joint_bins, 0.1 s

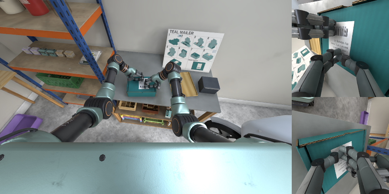R joints 26 -11 75 30 -96 -78, 558 -5 80, 3 64 -77, 3 77 64, 0, tips 0 0 143, 12 4 146, -12 6 146. L joints 41 -5 53 36 -89 -84, 621 37 80, 2 -65 -76, -2 76 -65, 0, tips 0 -2 142, 12 -6 146, -12 -7 148. Torso joints 703. Base. Head 0 60. Camera 117 0 688, 50 0 -87, 0 -100 0

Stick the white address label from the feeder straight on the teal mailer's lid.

128 127 135 127 122 131 27 128 122 129 128 132 128 128 134 129 127 128 137 128 122 133 25 128 135 129 128 122 128 128 123 128 128 128 128 128 128 128
